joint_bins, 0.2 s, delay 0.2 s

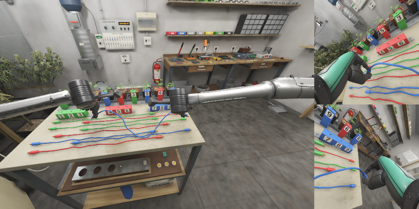R joints 117 33 -114 114 -130 90 -83, 536 -130 121, 17 -28 -95, 93 -27 25, 2, tips 15 35 123, 16 59 124, 7 45 63, -10 43 56, -22 42 51. L joints 100 63 -92 120 44 -92 81, 523 290 127, 7 22 -97, -88 -45 -16, 1, tips 15 -35 124, 16 -58 125, 7 -45 63, -10 -43 56, -22 -41 51. Torso joints 242. Base. Head 0 28. Camera 148 0 450, 81 0 -58, 0 -100 0

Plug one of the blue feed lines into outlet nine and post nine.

123 133 134 115 124 117 145 0 128 128 128 128 128 128 128 128 128 128 128 128 128 128 128 123 106 136 100 127 138 145 0 129 125 126 129 130 126 128 128 128 128 128 128 128 128 128 128 128 128 128 128 128
